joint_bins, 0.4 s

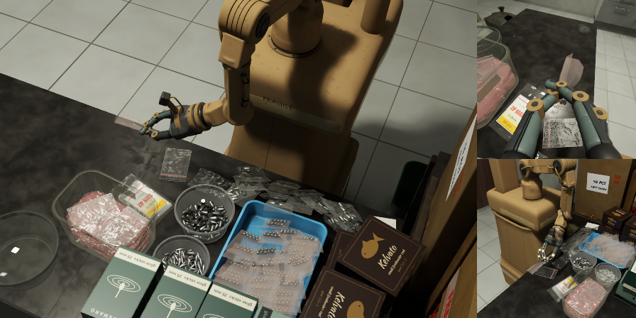R joints 8 69 116 -134 72 -114, 343 -224 143, 21 -84 -50, -94 -31 12, 0, tips 0 12 115, 10 -9 119, -10 22 122. Torso joints 274. Camera 1074 286 1140, -58 -23 -78, -40 91 3

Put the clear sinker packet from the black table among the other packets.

78 113 132 131 135 118 0 128 136 120 128 121 122 128 119 124 128
